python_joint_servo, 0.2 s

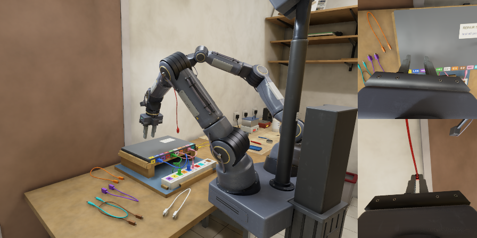R joints -17 47 56 56 -78 53 -148, 621 148 524, 75 47 -46, -53 85 0, 9. L joints 13 28 14 89 -35 52 21, 555 285 210, 26 3 -97, 10 -99 0, 36. Torso joints 585. Base. Camera -485 773 543, 82 -53 -21, -54 -84 2
right.servo_j([-0.304, 0.828, 0.973, 0.983, -1.361, 0.934, -2.579])
right.gripper.move(0.009)
left.servo_j([0.234, 0.493, 0.250, 1.557, -0.617, 0.906, 0.367])
left.gripper.move(0.036)
torso.move(0.585)
base.move(0.000, 0.000, 0.000)

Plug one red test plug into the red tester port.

right.servo_j([-0.299, 0.825, 0.973, 0.990, -1.360, 0.931, -2.576])
right.gripper.move(0.000)
left.servo_j([0.231, 0.492, 0.250, 1.559, -0.618, 0.905, 0.371])
